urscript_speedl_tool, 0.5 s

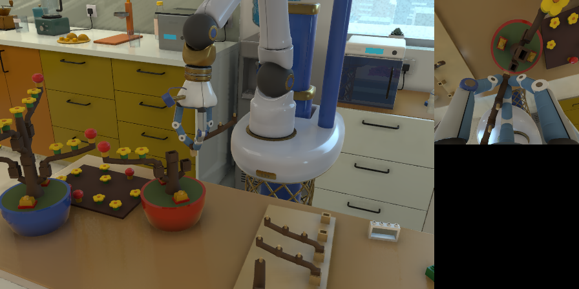R -47 388 844, -5 99 -9, -34 7 94, 9, tips 0 -16 145, 9 6 144, -8 6 143. Base. Camera 585, 1 42 91, 100 -1 0

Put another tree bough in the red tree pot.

speedl(in_tool([0.027, 0.013, 0.009, 0.00, 0.00, 0.14]), a=5)
rq_move(245)
set_thumb([0.002, 0.001, -0.001])
set_index([0.000, -0.002, 0.000])
set_middle([-0.002, 0.000, 0.002])
set_base([0.000, 0.000, 0.000])
